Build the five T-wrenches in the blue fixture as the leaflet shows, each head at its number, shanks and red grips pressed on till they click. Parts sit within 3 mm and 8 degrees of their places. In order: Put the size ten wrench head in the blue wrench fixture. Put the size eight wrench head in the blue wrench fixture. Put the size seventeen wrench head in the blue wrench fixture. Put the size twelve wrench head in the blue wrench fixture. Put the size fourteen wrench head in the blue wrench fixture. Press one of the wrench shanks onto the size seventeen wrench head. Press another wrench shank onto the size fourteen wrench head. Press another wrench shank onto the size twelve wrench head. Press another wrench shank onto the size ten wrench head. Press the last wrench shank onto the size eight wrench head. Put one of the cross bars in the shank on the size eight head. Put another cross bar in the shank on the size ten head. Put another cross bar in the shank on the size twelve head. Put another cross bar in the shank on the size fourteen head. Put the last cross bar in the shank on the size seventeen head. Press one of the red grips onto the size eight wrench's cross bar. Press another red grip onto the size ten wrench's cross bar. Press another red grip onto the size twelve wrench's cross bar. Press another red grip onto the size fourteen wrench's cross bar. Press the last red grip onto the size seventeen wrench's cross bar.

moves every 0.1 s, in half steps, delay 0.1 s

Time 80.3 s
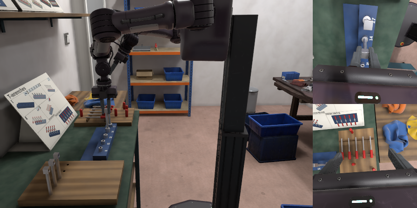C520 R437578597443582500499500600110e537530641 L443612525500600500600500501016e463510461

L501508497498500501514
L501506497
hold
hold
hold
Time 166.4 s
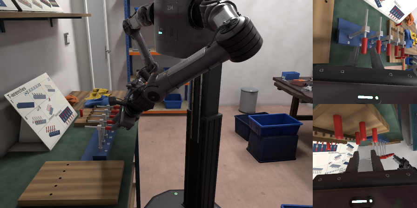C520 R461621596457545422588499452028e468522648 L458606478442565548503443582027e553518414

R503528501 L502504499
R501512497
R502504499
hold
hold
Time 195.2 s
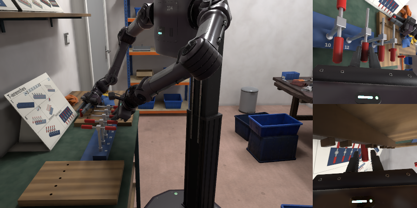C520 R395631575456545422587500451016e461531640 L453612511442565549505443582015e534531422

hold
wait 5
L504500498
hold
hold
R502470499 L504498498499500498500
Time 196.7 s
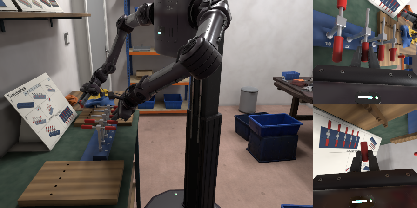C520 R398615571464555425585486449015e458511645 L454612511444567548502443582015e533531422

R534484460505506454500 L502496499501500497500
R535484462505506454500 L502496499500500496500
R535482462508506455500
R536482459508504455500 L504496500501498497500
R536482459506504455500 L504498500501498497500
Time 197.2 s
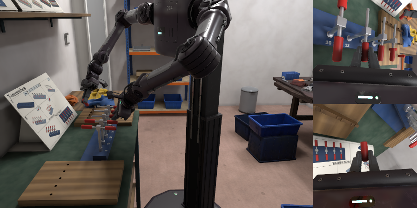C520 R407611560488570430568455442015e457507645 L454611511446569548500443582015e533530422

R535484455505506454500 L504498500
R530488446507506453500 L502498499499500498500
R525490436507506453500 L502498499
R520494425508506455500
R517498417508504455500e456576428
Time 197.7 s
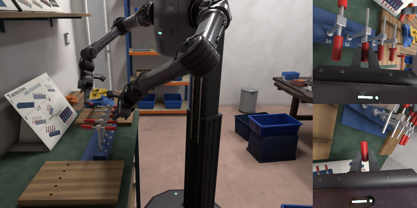C520 R414608543516574434539434436015e451522637 L454611511447570548499443582015e532530422

R515500407506504455500
R511502400506506455500
R510502403507506457500
R510502412507504462500
R511504429504502474500
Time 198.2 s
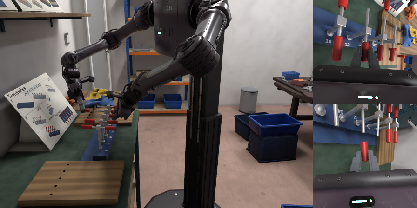C520 R417609517543565437506429430015e439537610 L454611511447570548499443582015e532529422

R513506446502502486500
R512506464
R511506477
R508504488
hold
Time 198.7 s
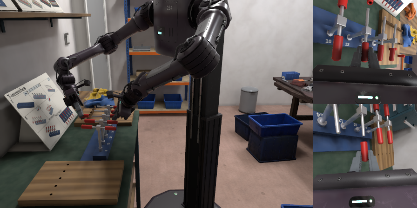C520 R419611508546563437501429429015e437540600 L454611511447570548499443582015e532530422

hold
hold
R513498500
R524498500499502498500
R527498501
R525498502
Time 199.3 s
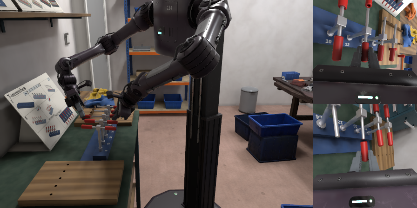C520 R422611507546562437500429430015e439541603 L454611511447570548499443582015e532530422

R529498500
R535498499
R531498501 L496498502
R528498503 L492498502
R521498502 L487498501
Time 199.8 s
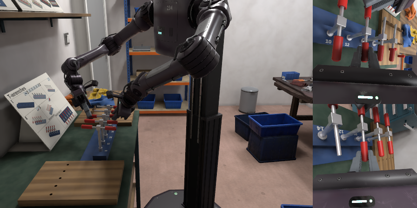C520 R429611508546563437500429430015e442543608 L453611511447570548499443582015e531530422

R524498500 L480498500
R525498497 L477498497
R525500497500496496500 L480496496
R520500495 L489496496
R512500497 L497496497
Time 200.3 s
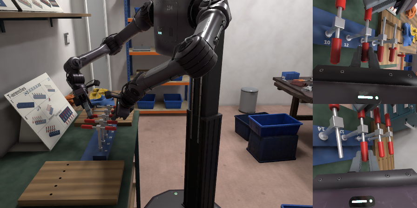C520 R429611508544563436500429430015e442542609 L453611511449570549500443582015e531530422

R504500498 L501496497
R498500501 L505496497
R498500501
L507498501
hold
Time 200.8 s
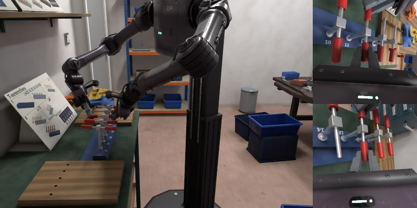C520 R429611508546562437500429430015e441543607 L453611511447570548499443582015e531530422

hold
R498496501501500506500 L504500500502500508500
R500492500501502513512 L502504499501500513513
R503494501500502509500 L504502498500500509500
hold
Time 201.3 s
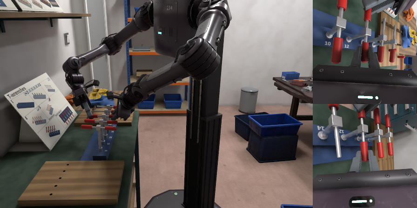C520 R429610508543565437504429429015e442542609 L453612511444567549502442582015e533531422

hold
hold
hold
hold
hold
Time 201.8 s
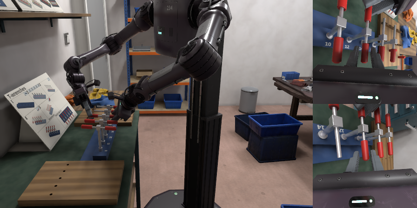C520 R429610508543565437504429430027e442542609 L453612511443567548502443582028e533531422

hold
hold
R504498500
hold
hold
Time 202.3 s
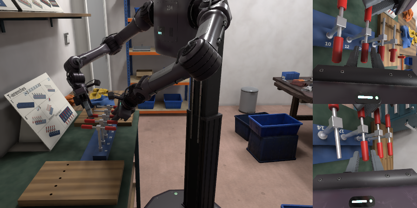C520 R429610508543565437504429430027e442542609 L453612511443567548502443582028e533531422

hold
R491482519 L517478488e511480486
R478466539499498503500 L529456482e527468477
R475468560493492514500 L532452507499500503500e519478485
R477480579488486526500 L528460542500500504500e494496501
R479490589485484533500 L516486563e474520516
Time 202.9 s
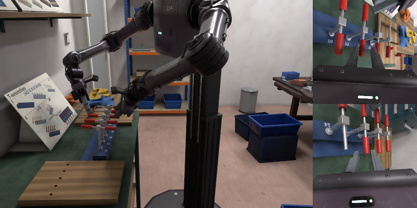C520 R424605518540566436512427432027e443535619 L458604511442566548503443582028e537527419

R479496589482482537500 L503510565501500502500e465536529
R479500584481482540500 L496522544
R483500583483482539500 L495522518
R496500583483480539500 L498514501
R508502584482480537500
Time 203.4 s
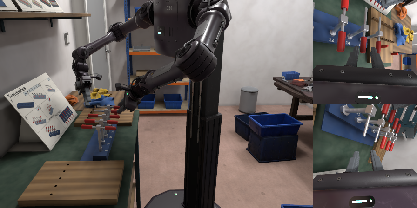C520 R418604542528567431549428450027e451521638 L458607523442566548503443582028e531534424

R521508589482482537500
R533512591483482539500
R543514588484482536500
R550514585483484534500
R554514583483484534500
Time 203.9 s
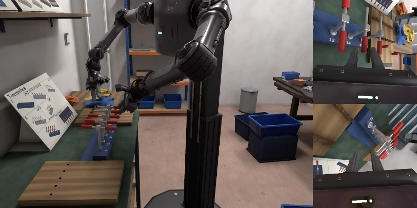C520 R426608567518562424579445473027e458500646 L458607523442565548503443582028e531534424

R555514582483484534500
R555514582483484534500
R556516584484484536500
R554516585484484536500
R554516583483484534500
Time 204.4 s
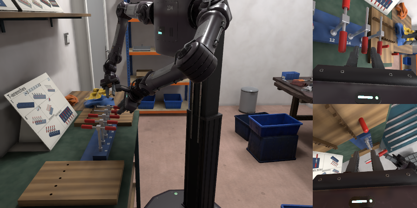C520 R440612591511555417596472494027e459497647 L458607522442565548503443582028e531534424

R555522581485484533500
R552528575486484531500
R539544550488488521500
R523556527492494512500
R510546508
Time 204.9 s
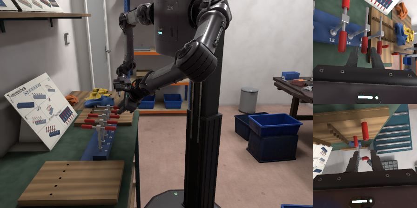C520 R453621610510546412599498510027e463516647 L458607523442565548503443582028e531534424

R503530501
R501514497
hold
hold
hold
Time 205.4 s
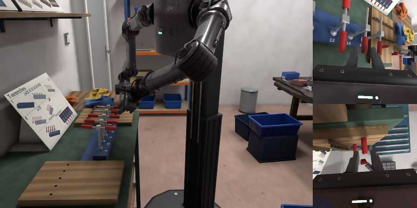C520 R453627611509545411600500510027e465521647 L458607522442565548503443582028e531534424

R504508480 L491510509
R505518463501498502500 L479522516498500501500
R503516463 L479522516
R504510474 L483516510
R505504487
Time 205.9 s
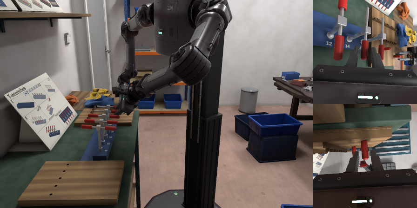C520 R453631604509545411599500511027e463522646 L453612526442566548503443582028e527537428

L503500501
hold
R504500498500500500473 L504500500501500502473
R502500499
hold
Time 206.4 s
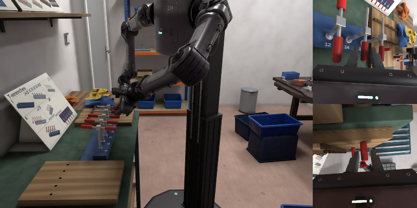C520 R454631603509545411599500511027e463522646 L453612526441565548504443582028e527538429

hold
hold
hold
hold
hold
R502472499 L502496499499500498500
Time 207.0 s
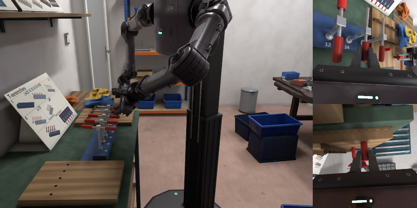C520 R454631604509546411599500511015e463522646 L453612526441565548504443582015e527538429

R498444496502502499500 L504496498500500496500
R485430481505506491500
R472428458507508481500 L504496500501500497500
R459448440513512472500 L504496500500500496500
R452472430516516464500
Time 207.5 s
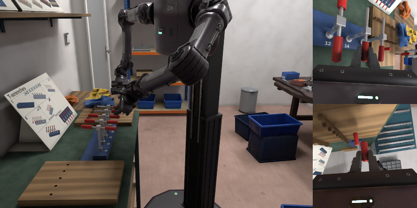C520 R447615595510550414599486503015e459501647 L453612526444568548501443582015e526537428

R450482424517518461500 L502496499501500497500
R448484425518518463500 L504496500500498496500
R448484425518516463500
R448484425519518460500 L504496500499500498500e489492501
R450484424520518462500
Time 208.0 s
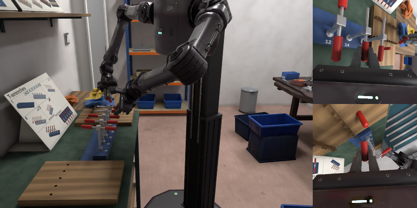C520 R432611574516560421586452482015e458500647 L454611526446569547499443582015e525536428

R450482424518518463500
R453484427518518463500
R458486427520518462500
R468490431520518462500
R476494434517518461500e460560450
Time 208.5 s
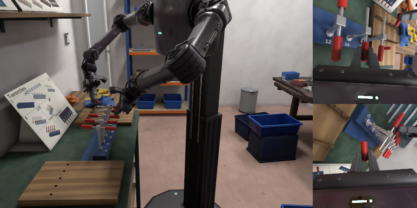C520 R419608554526566429559431458015e453516640 L454611526446570547499443582015e524536428

R487496438517516461500e459554444
R494498439518516463500
R503502444520518462500
R505504445518518463500
R506504447517516466500
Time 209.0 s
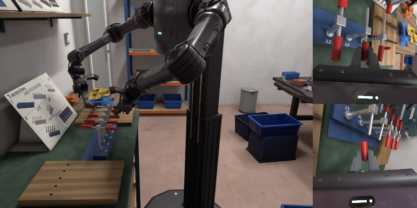C520 R417608537539565435522425438015e443529625 L454611526446570547499443582015e524536428

R508504450516514468500
R509506452512512474500
R512508455509508485500
R513508466504504494500
R511506475
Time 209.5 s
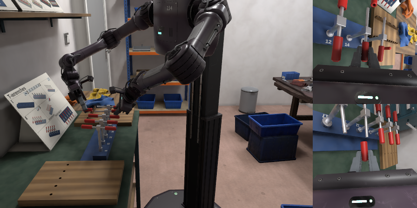C520 R419610524546563438501429429015e439535613 L454611526446570547499443582015e524536428

R508502488
hold
hold
R509498500500500500500
R517498499
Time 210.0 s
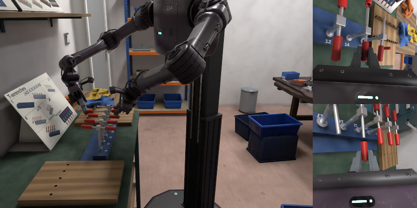C520 R420611523546563438501429429015e439536612 L454611526446570547499443582015e524536429

R521496497
R523496498
R531498501
R536498501499500498500
R533498500 L498498501
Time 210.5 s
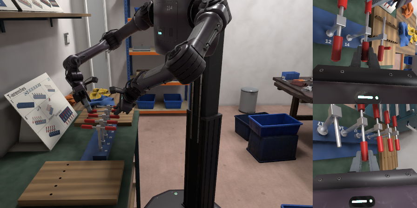C520 R427611523547563437500429429015e442536617 L454611526446570547499443582015e524536428

R529498502 L494498501
R524498500 L489498501
R526498499 L483498497
R527498496 L479496497
L480496496
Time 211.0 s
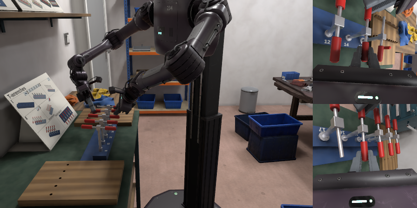C520 R429611524544564437501429429015e443536620 L453611527447570548500443582015e524536429

R520500495 L489496496501496502500
R511500495 L496496495
R505500496 L503496497
R499500498 L505496497
R498500501 L508498498
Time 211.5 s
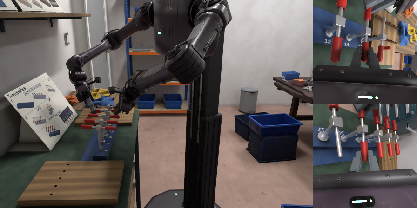C520 R429611523547562437500429430015e443536618 L453611526447570548498443582015e524536429

hold
hold
hold
R507498501 L511498499
R511498499500500500500 L513500500
R500498500 L502500499
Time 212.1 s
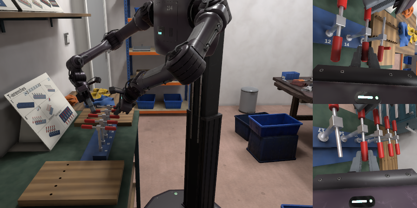C520 R430611523547562437500429430015e443537618 L454611526446570548498443582015e525536428

R488498499 L488500499
R493498499 L493500499
R506498499500500500500 L506500499501500502500
R511496499499500507500 L511500499502500508500
R507492501499502512512 L508502498500502513512
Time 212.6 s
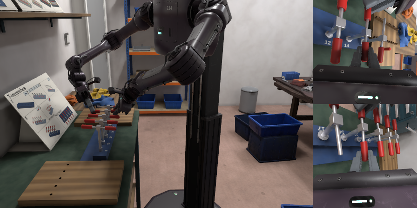C520 R429611523546563437501429430015e443536619 L453612526445569548499442582015e526537429

R505494502500502509500
hold
hold
hold
hold
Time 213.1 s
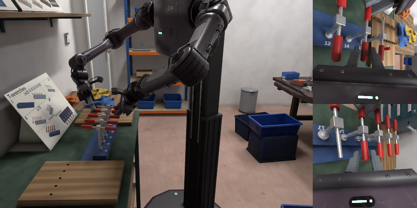C520 R429610523543565437504429430027e444535621 L453612526443566548503443582027e526538429

hold
hold
hold
hold
hold
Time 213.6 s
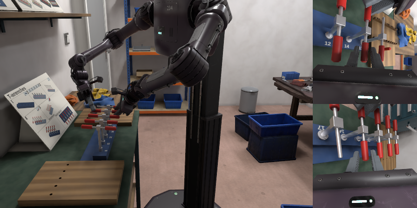C520 R429610523543565437504429430027e444535621 L453612526442566548503443582027e526538429

R490480518 L517478488e509482485
R477464537500500504500 L531458481501500502500e521470473
R473468552498498519500 L531452505
R472482559496494535500 L525460539
R469494563494494545500 L512484560
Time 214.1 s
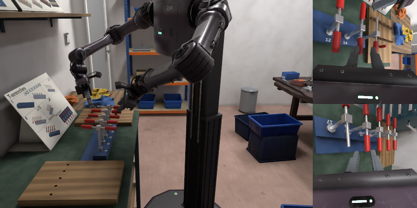C520 R423604534534569437516429431027e446527630 L459603528442566548503442582027e528534426

R471500562493494547500 L502512563499498503500
R481502559493494547500 L495522542e473526532
R490504555493494547500 L497522517
R506506552495494546500 L498512501
R521510554493494547500
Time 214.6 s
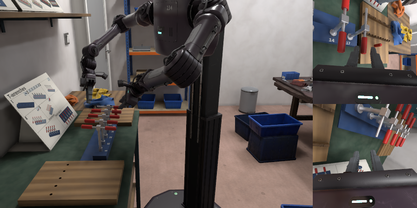C520 R418606550506574433550440438027e455509644 L458607538441565547503443582027e523540433

R536514558493494547500
R547516560493494547500 L504498500
R555518558491494548500
R560518558491494548500
R562518558494494549500
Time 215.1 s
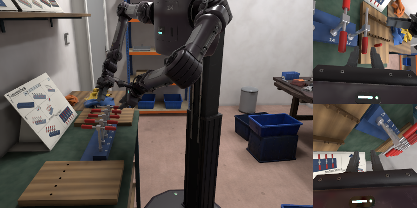C520 R431611567478566428576465445027e459496647 L458607538441565548503443582027e523540433

R561518556494494549500
R561522556491494548500
R562528553492494545500
R549546539494496534500
R530560522497498521500
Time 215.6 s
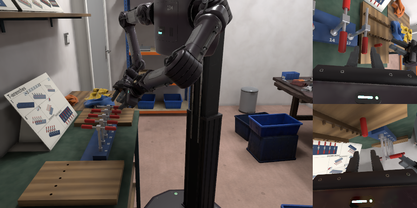C520 R446619582458548423587496451027e462513648 L458607538441565548503443582027e523540433

R514550507498500510500
R506532499499500503500
R501516497
hold
hold
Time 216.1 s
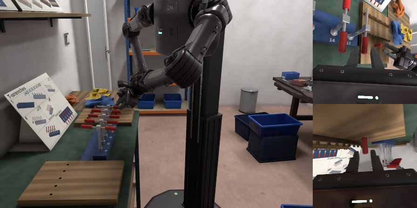C520 R447627583457545422587500451027e465523647 L458607537441565548503443582027e523540433

hold
R494508483 L491512509
R485518467 L479524516
R485516467 L479522516
R489512476 L485514511
R496506486 L496506506
